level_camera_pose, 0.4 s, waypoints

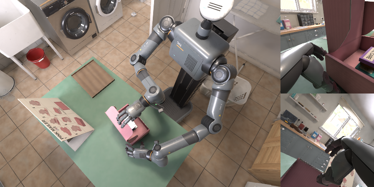R -76 816 212, -46 82 -33, -67 -57 -48, 66, tips 17 6 123, 27 88 125, 6 88 124, -16 88 121. L -46 1082 120, -32 79 53, 94 22 25, 91, tips 17 7 124, 28 -100 125, 6 -100 125, -17 -100 121. Base. Camera 1124, -1 91 42, 100 1 0
R481704303454582467433443452066t500500500i500500500m500500500r500500500 L488771280468579553594522525091t500500500i500500500m500500500r500500500 B500500500

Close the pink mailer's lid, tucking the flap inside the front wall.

R467707293469592477425461447066 L488771280467579552594522526091i500501500
